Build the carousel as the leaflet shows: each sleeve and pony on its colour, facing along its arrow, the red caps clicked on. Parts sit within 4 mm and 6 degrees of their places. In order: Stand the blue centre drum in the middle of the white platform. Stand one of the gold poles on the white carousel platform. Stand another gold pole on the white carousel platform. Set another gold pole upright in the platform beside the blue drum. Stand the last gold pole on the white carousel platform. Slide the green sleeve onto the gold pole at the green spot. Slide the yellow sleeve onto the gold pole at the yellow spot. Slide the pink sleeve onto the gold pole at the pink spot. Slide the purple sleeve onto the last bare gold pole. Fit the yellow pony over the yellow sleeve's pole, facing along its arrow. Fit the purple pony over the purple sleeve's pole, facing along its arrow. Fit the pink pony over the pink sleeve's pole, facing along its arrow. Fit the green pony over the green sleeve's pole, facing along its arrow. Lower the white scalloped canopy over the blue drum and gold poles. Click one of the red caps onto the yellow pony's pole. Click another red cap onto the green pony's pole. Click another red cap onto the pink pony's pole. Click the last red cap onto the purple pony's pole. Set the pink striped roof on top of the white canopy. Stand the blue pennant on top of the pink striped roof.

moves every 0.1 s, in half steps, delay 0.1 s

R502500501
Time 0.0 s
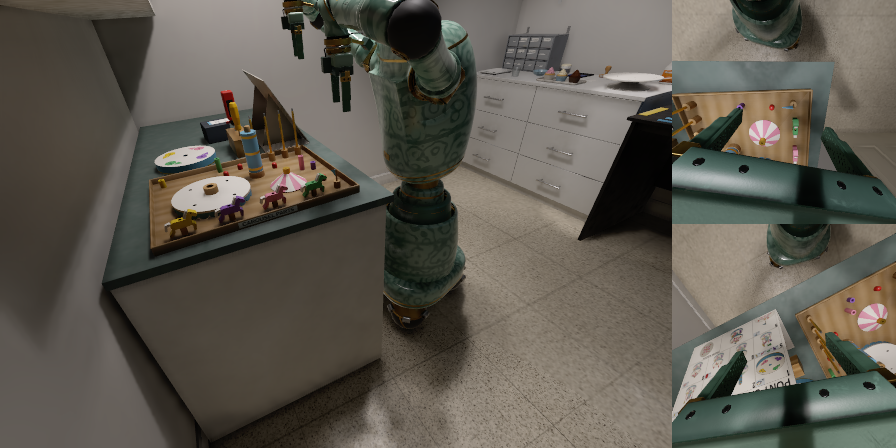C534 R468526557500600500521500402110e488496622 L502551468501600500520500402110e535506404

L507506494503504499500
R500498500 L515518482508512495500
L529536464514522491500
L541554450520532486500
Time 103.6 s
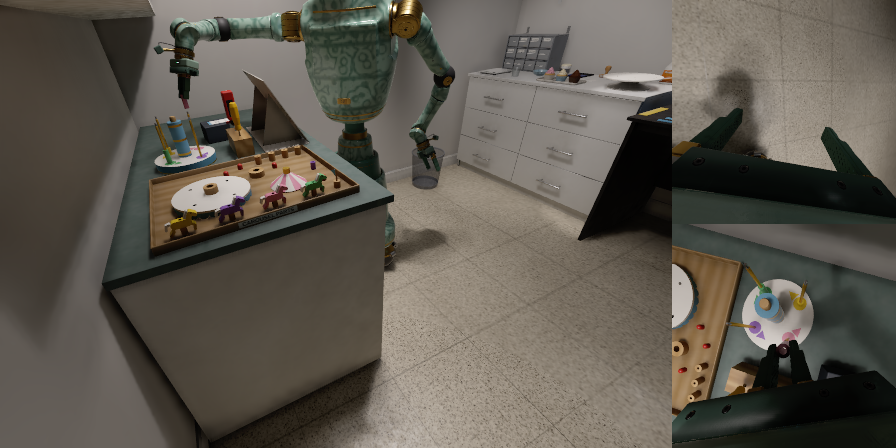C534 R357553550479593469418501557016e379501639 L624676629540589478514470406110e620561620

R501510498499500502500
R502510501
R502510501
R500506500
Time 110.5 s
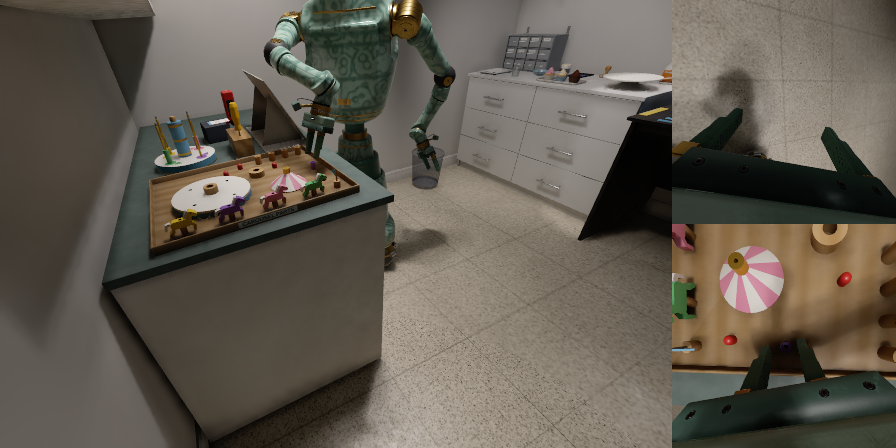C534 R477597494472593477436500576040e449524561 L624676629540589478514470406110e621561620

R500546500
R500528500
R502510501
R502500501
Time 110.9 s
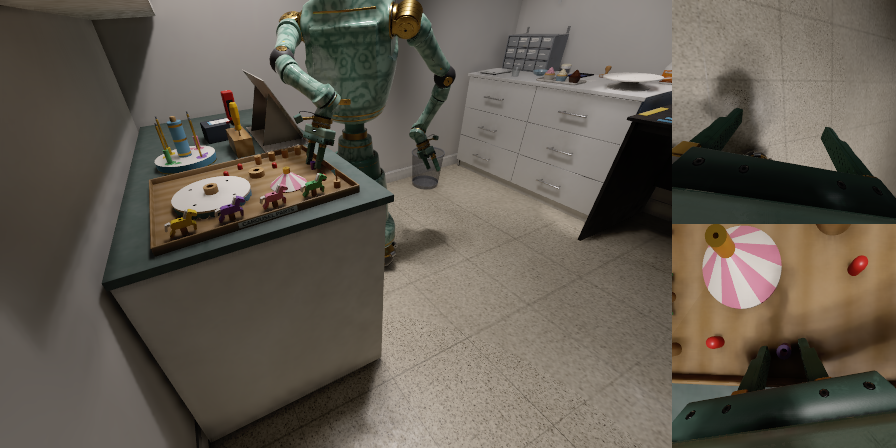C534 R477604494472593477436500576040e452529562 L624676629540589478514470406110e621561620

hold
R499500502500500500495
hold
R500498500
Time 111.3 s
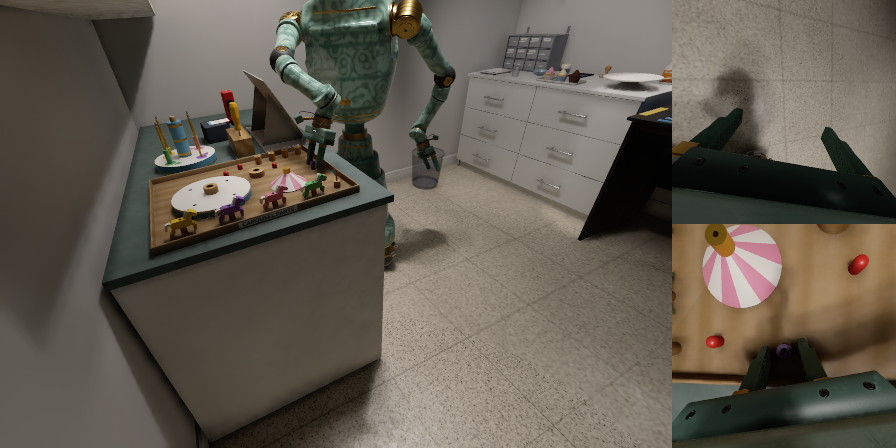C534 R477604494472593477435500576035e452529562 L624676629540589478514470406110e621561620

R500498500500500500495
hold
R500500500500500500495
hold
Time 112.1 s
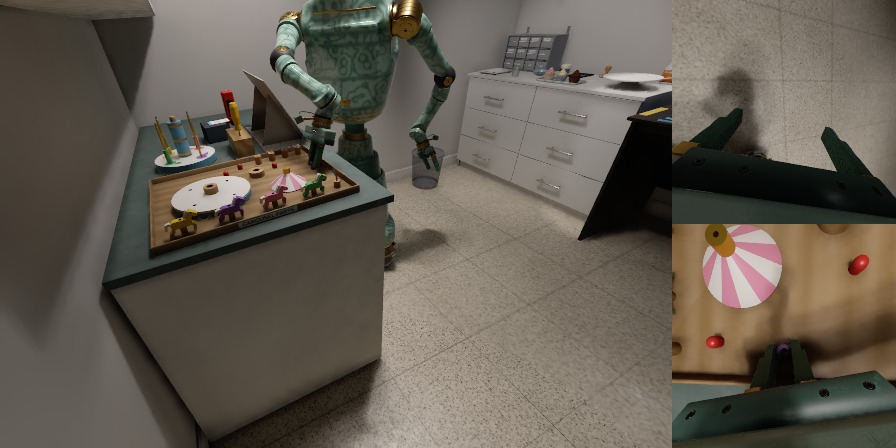C534 R477604494472593477435500576017e452529562 L624676629540589478514470406110e621561620

R499498502500500500495
hold
hold
R500496500
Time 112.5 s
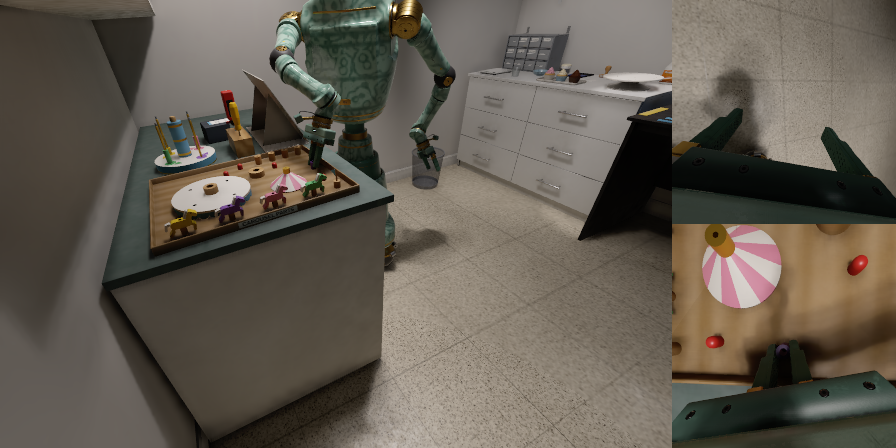C534 R477604494472593477435500576016e452528562 L624676629540589478514470406110e621561620

R498478499
R488456502500504500500
R461438510500510500500
R430436519500516500500
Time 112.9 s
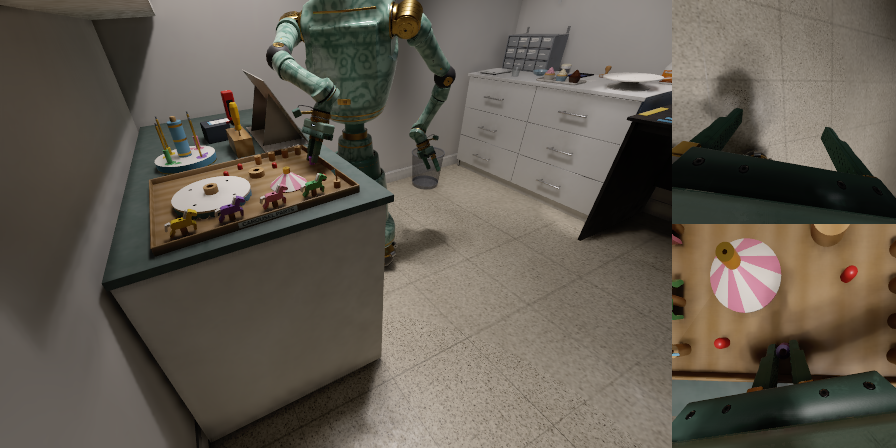C534 R475598494472593477437500577016e449526562 L624676629540589478514470406110e621561620

R405442526500522500500
R395450531501526498500
R390456533501532498500
R390460533502534501500
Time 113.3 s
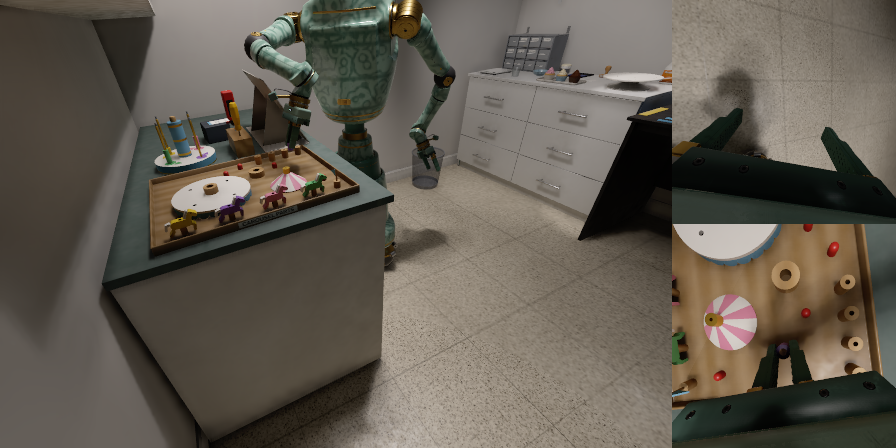C534 R456586499469593481450501586016e431517564 L624676629540589478514470406110e621561620

R390462533502536501500
R389462535502538501500
R387462534502540501500
R389462535500540500500
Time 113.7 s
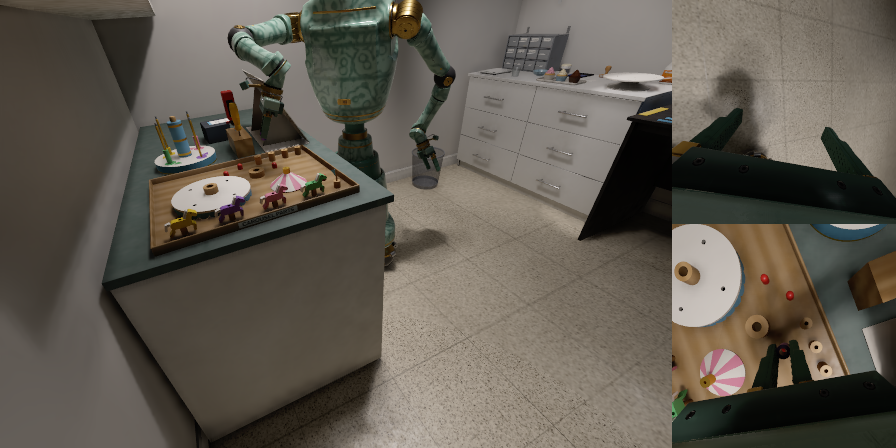C534 R430577507465593491477501597016e413509572 L624676629540589478514470406110e621561620

R391462534500540500500
R391462534502538501500
R391462534501538503500
R391462534499536502500
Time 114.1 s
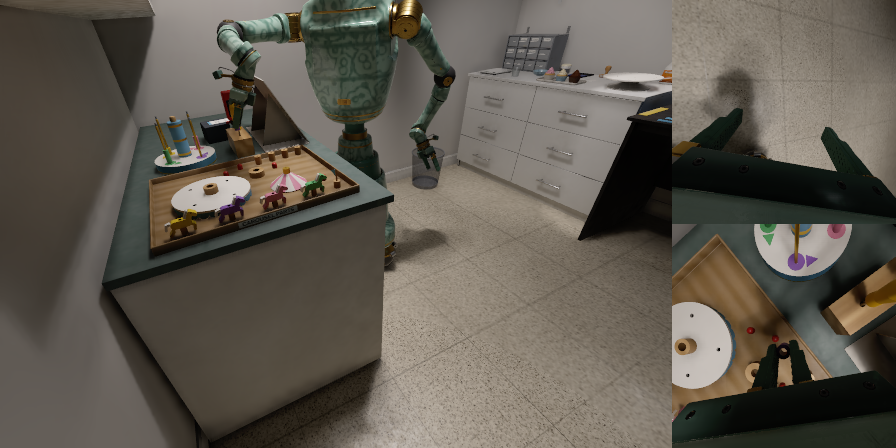C534 R410570513464593500501500600016e405506578 L624676629540589478514470406110e621561620

R391462534500532500500
R392464532500530500500
R395462531499526502500
R402464529499520502500
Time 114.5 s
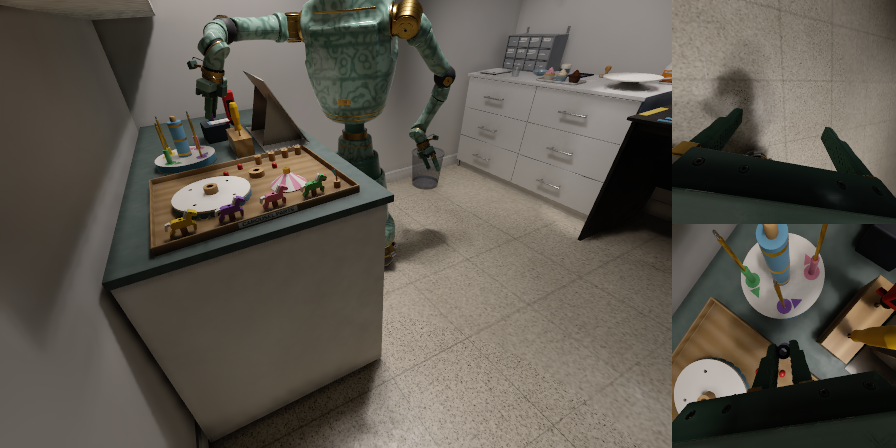C534 R385562520465593509527501596016e397501587 L624676629540589478514470406110e621561620

R424472523502514501500
R446480517502510501500
R473490508
R490496503
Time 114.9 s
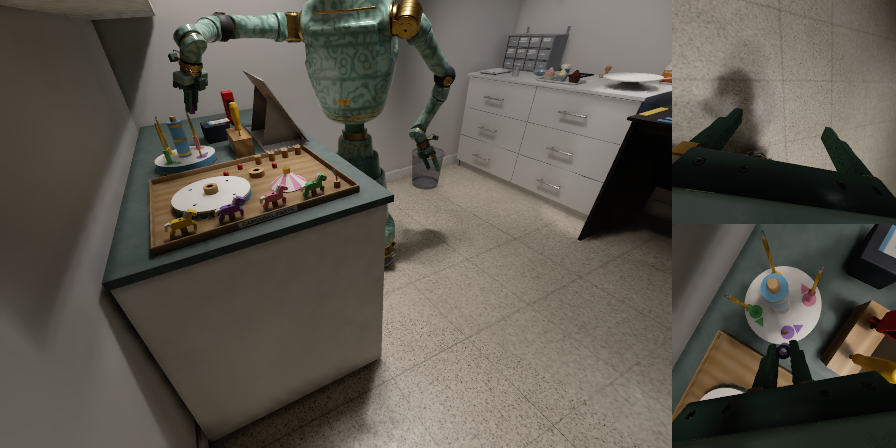C534 R373558523466593512534500594016e395499589 L624676629540589478514470406110e621561620

hold
hold
R490502504
R481504510
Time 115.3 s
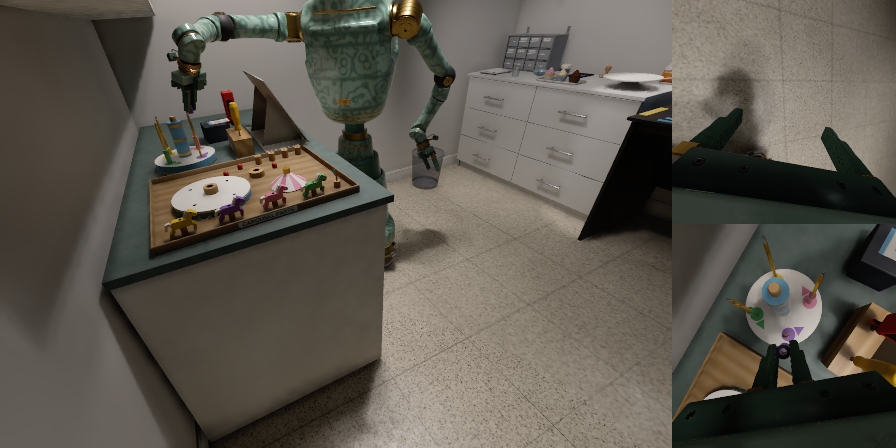C534 R372558523465593512534500594016e395499589 L624676629540589478514470406110e621561620

R478510511
R484516508
R492516503
R497514501
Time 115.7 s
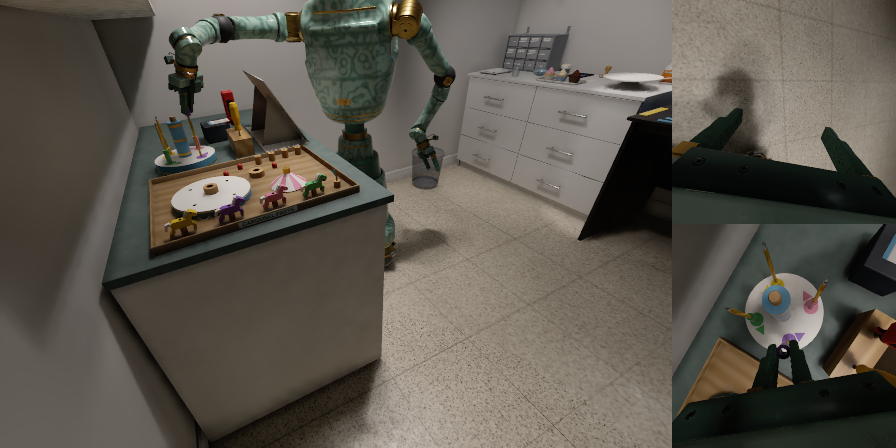C534 R368560525465593512534500594016e394500590 L624676629540589478514470406110e621561620

R500510500
R500510500
hold
R502502501501500498500
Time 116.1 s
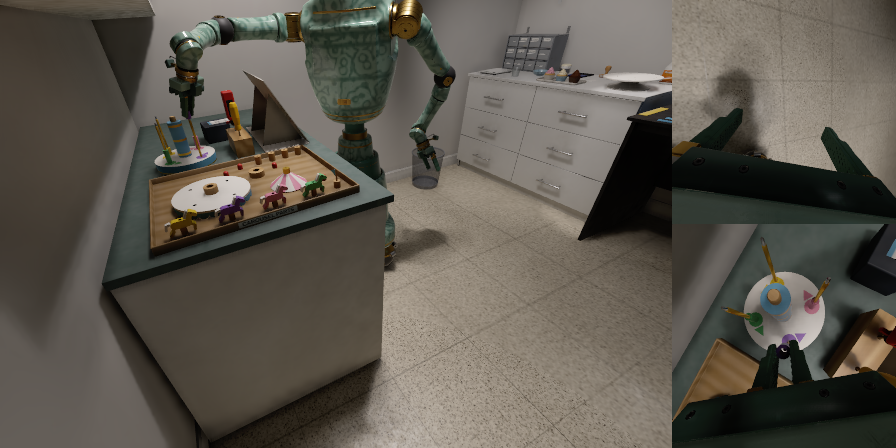C534 R368563525465593512534500594016e394502590 L624676629540589478514470406110e621561620

hold
hold
R500506500
R500516500
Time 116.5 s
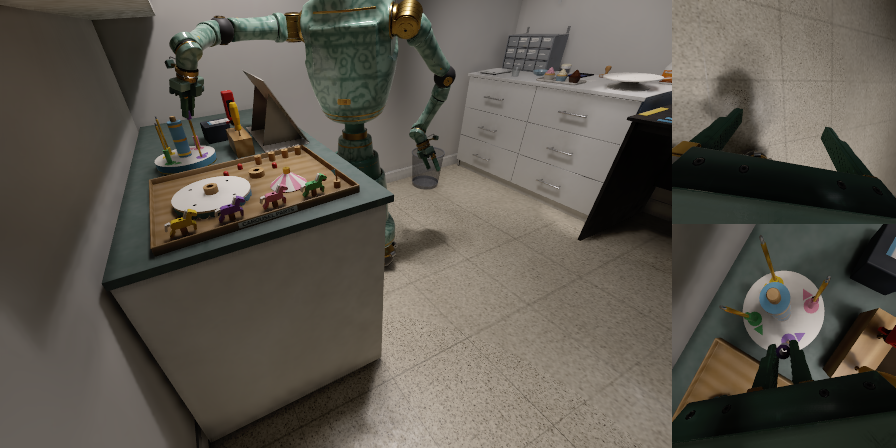C534 R368563525466593512534500594016e394502590 L624676629540589478514470406110e621561620

R500526500
R500530500
R500538500
R499548502
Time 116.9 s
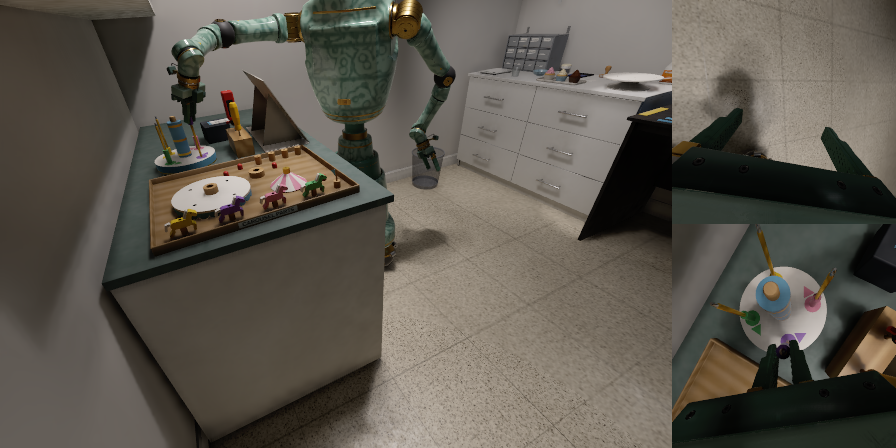C534 R368568525466593512534500594016e395505590 L624676629540589478514470406110e621561620

R499560502
R499568502
R500570500
R500570500
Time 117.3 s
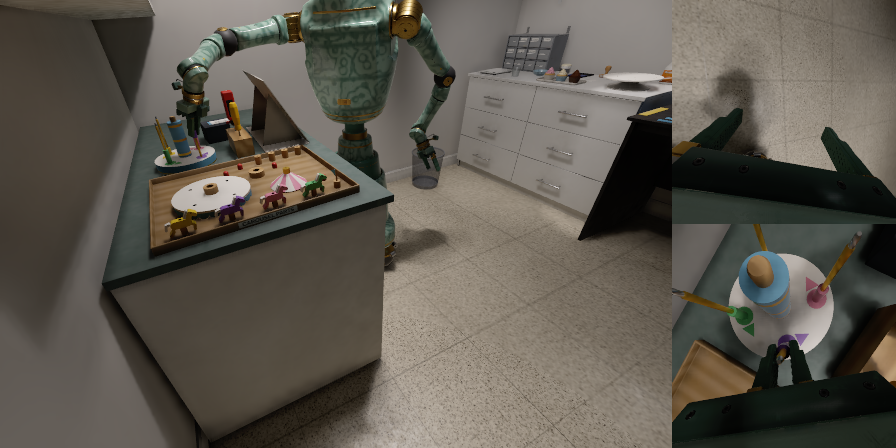C534 R368581525466593513534499594016e396511589 L624676629540589478514470406110e621561620

R500564500
R500560500
R500548500
R500534500499498502500
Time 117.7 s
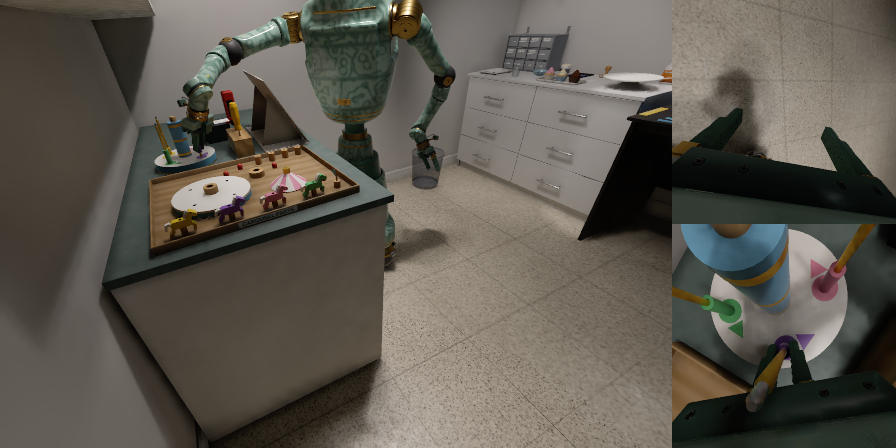C534 R368595525467593513534499594016e399520586 L624676629540589478514470406110e621561620

R500518500
hold
hold
R500500500500500500517
R501496498
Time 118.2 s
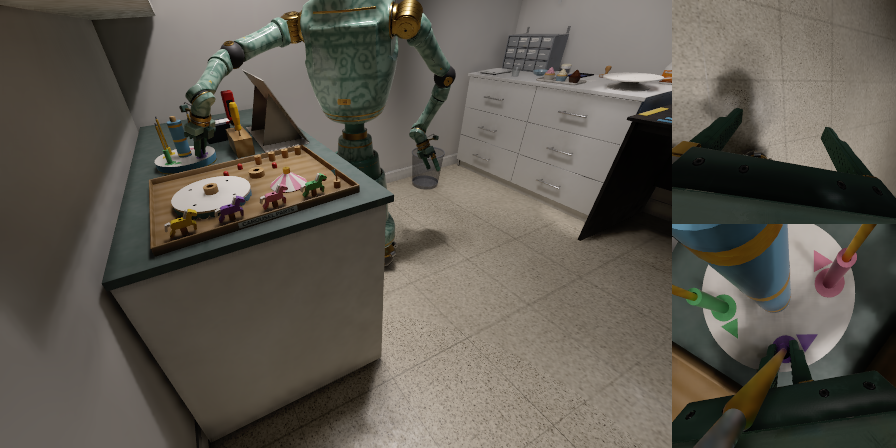C534 R368598525466593512533500594016e401522585 L624676629540589478514470406110e621561620

R501478498
R500458500
R499444502
R500442500
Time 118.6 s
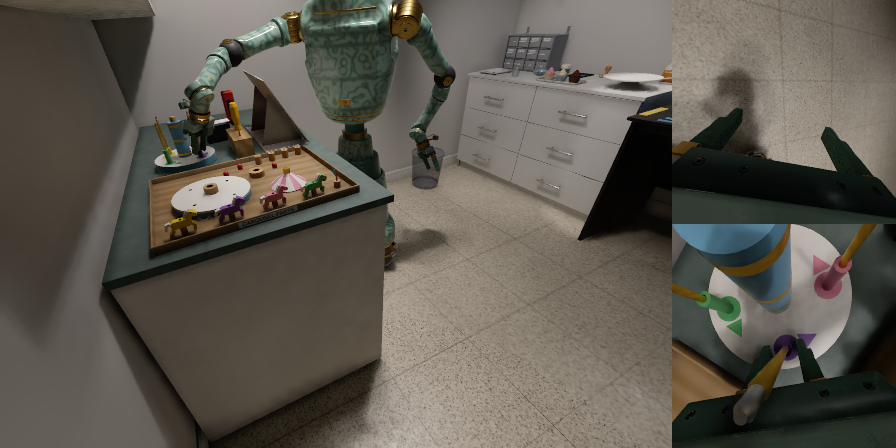C534 R368593525466593512533500594033e398518587 L624676629540589478514470406110e621561620

R500438500
R500438500
R500438500
R500438500
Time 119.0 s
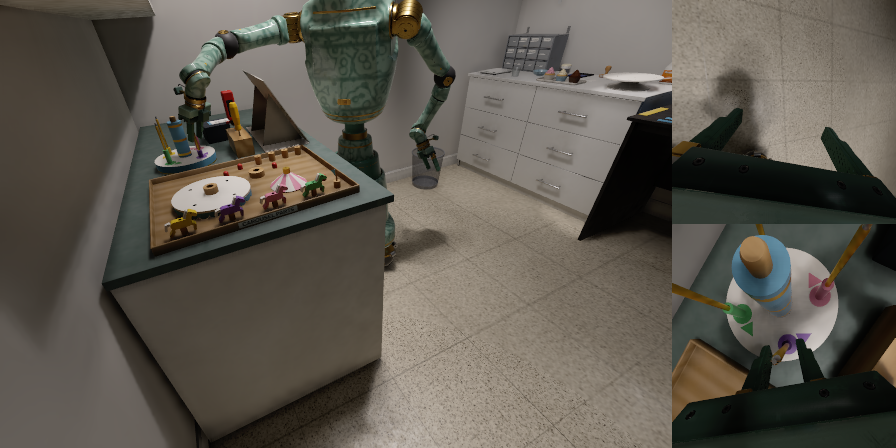C534 R368582525465593512533500594033e396513588 L624676629540589478514470406110e621561620

R502438501
R502440501
R499438502
R498438506500504500500
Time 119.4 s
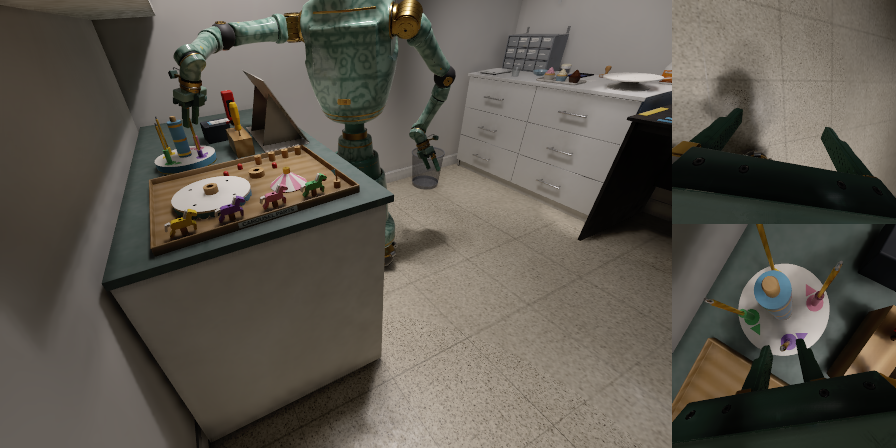C534 R368569525465593512533500594033e395505590 L624676629540589478514470406110e621561620

R489444532500524500500
R481452563500544500500
R475470583500560500500
R474486585501568498500
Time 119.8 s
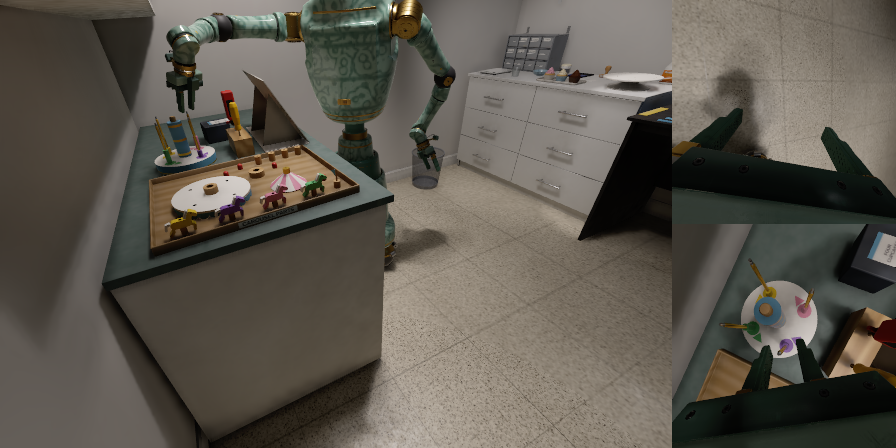C534 R366557531467593517547501588033e392499594 L624676629540589478514470406110e621561620

R476500581501572498500
R478504575502572501500
R481506572502572501500
R483504569502572501500
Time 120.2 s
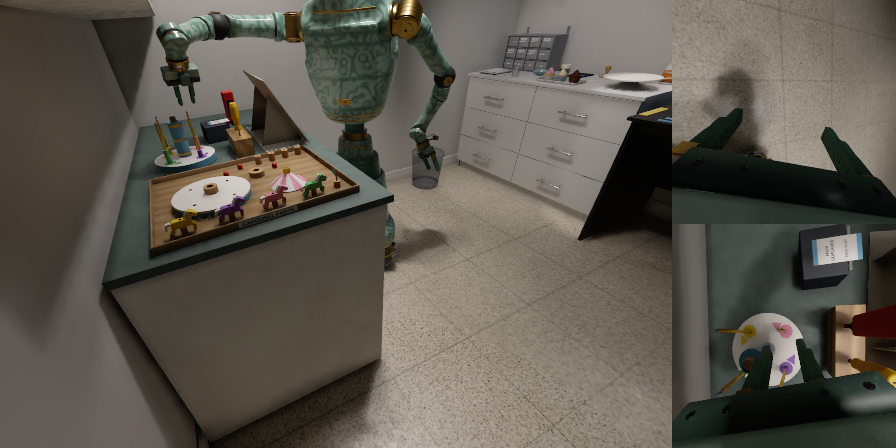C534 R360556549481593531587501550033e386499604 L624676629540589478514470406110e621561620

R484504565501572498500
R483506562501572498500
R484506560502570501500
R485506559502570501500
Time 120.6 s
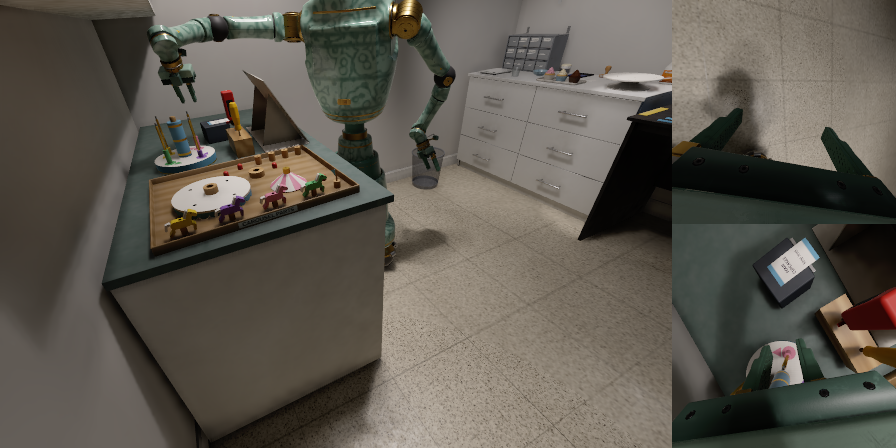C534 R357557561498593536600500506033e384500609 L624676629540589478514470406110e621561620

R484506560500572500500
R483510562500572500500
R482516566501570498500
R481522563501568498500
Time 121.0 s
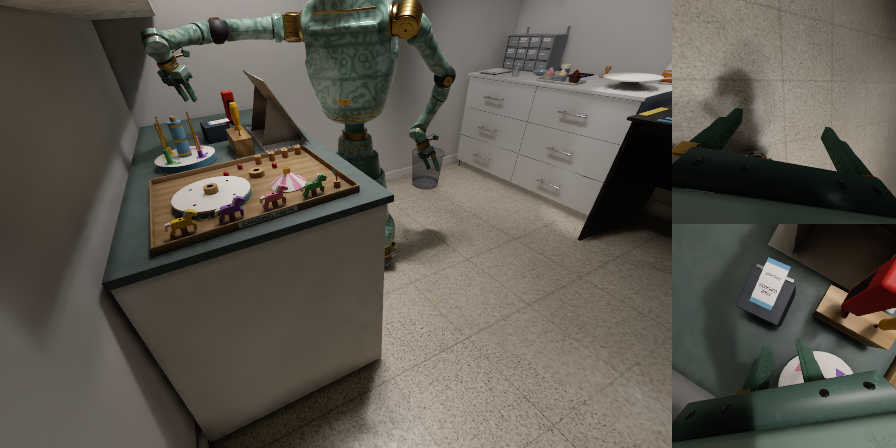C534 R354559574516593533590500456033e381503619 L624676629540589478514470406110e621561620

R479538563500568500500
R480552559502564501500
R487556542500550500500
R494548519500532500500
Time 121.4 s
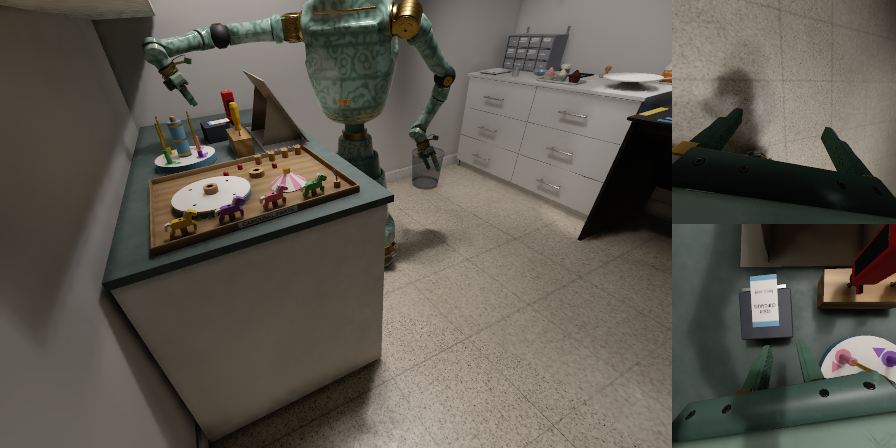C534 R349568588531593521555500416033e379509631 L624676629540589478514470406110e621561620

R498530506500516500500
hold
hold
hold
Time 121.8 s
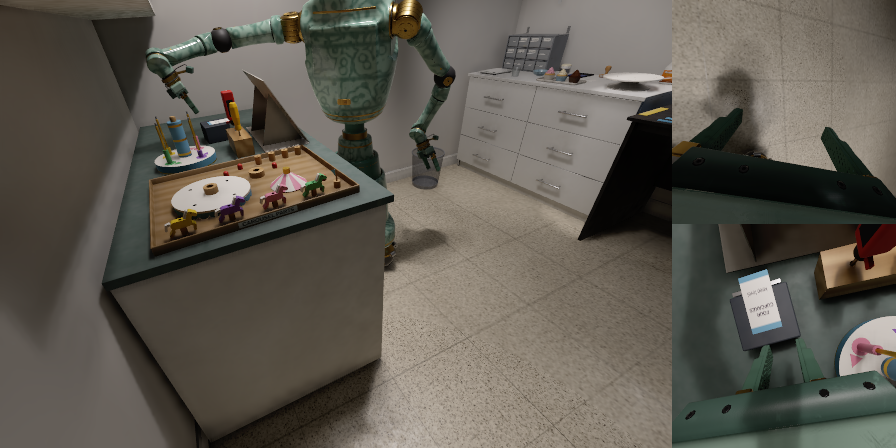C534 R349574589534593517546500411033e379511632 L624676629540589478514470406110e621561620

hold
B502503500
B505506500
B508509500
B510512500
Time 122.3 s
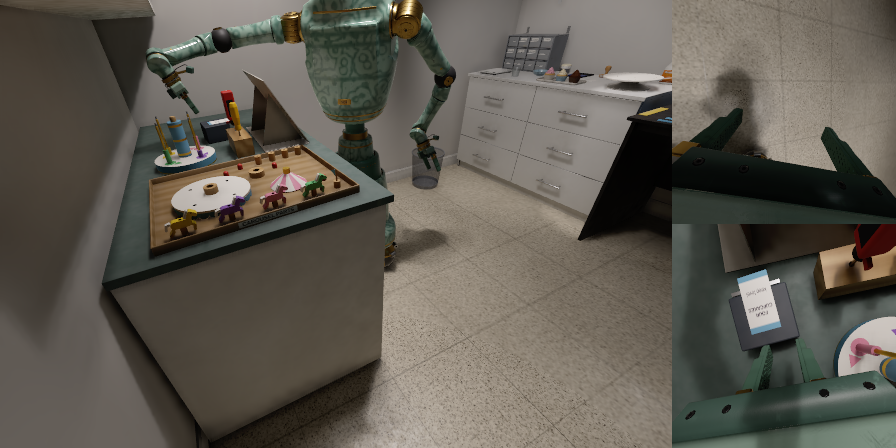C534 R349574588534593517546500411033e380511631 L625676628540589478514470406110e622561619

B513516500
B515519500
B517522500
B520525500
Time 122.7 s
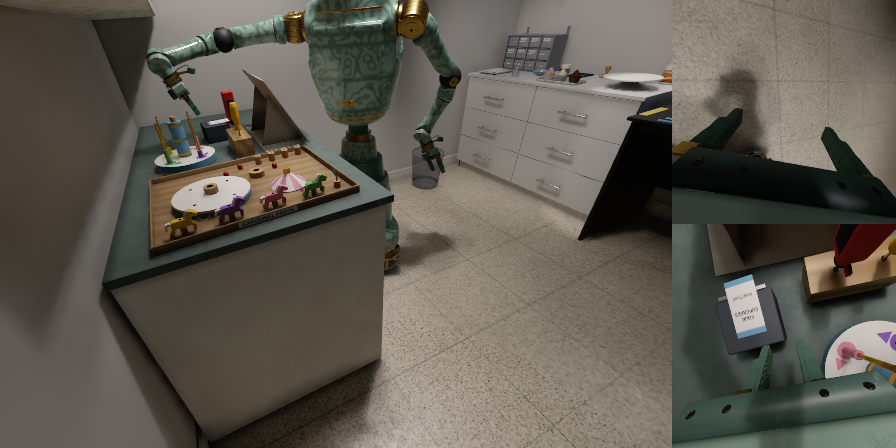C534 R353573581533593517546500411033e384511624 L629676621540589478514470406110e626561612

B523527500
B525530500
B527534500
R503498499 B528535500
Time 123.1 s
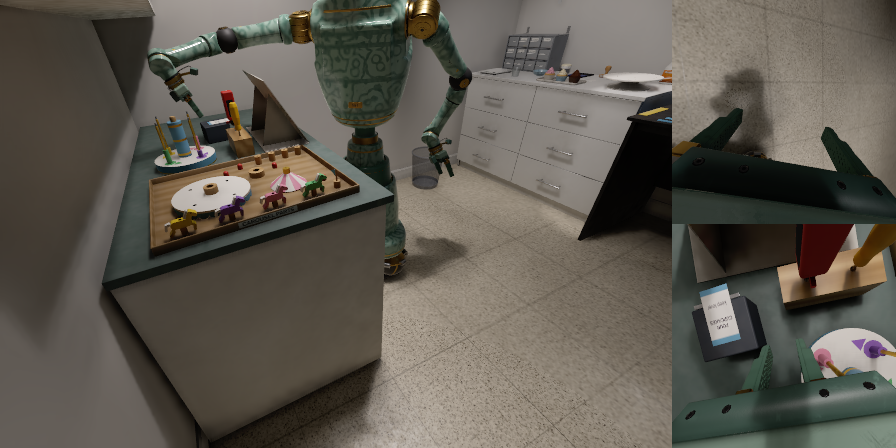C534 R362574567534593517546500411033e394511608 L637676607540589478514470406110e636561596

B531538499
B533540499
B534542500
B535544500
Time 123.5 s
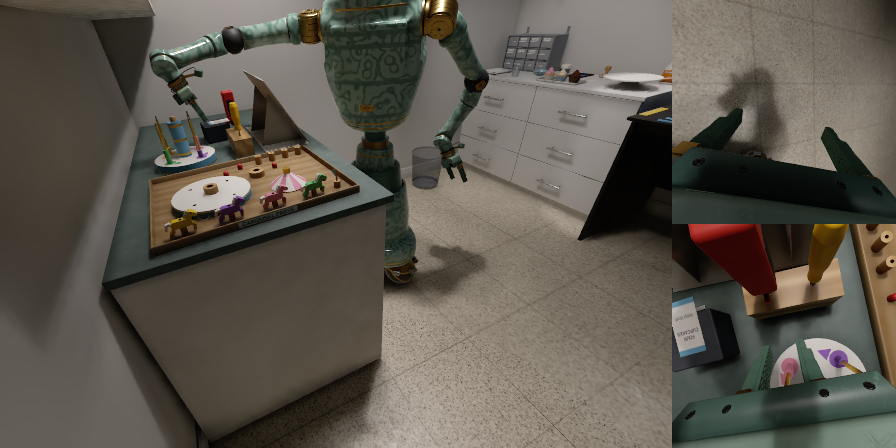C534 R371574552534593517546500411033e402511595 L647676591540589478514470406110e644561582

B537546500
B539547500
B540549500
B540549500
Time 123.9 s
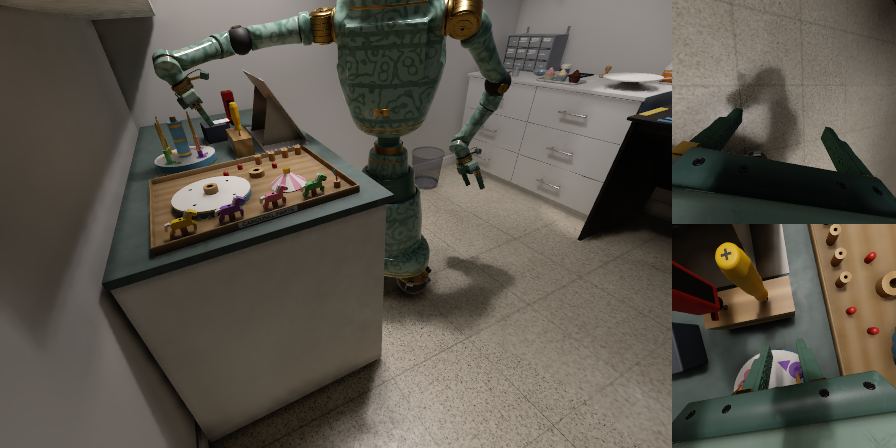C534 R386573528533593517546500411033e418511569 L661676568540589478514470406110e660561556

B541551500
B541550499
B542552499
B542551500
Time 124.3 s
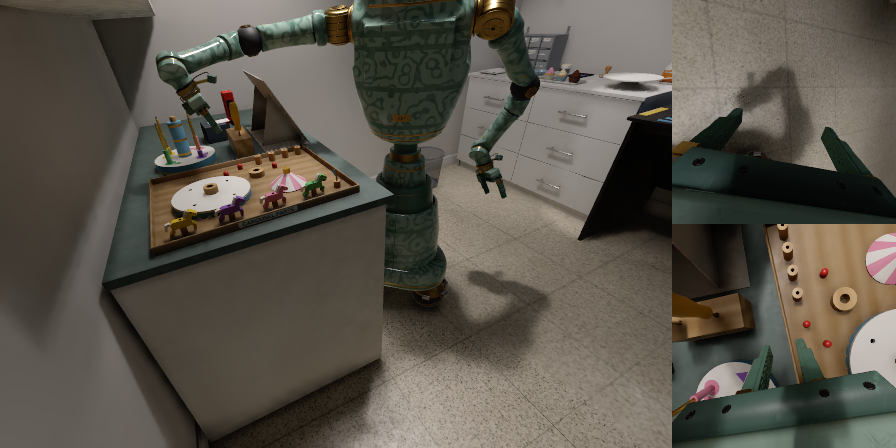C534 R398573508534593517546500411033e429511551 L673676548540589478514470406110e670561539

B542552500
B542552500
B542552500
B542551500
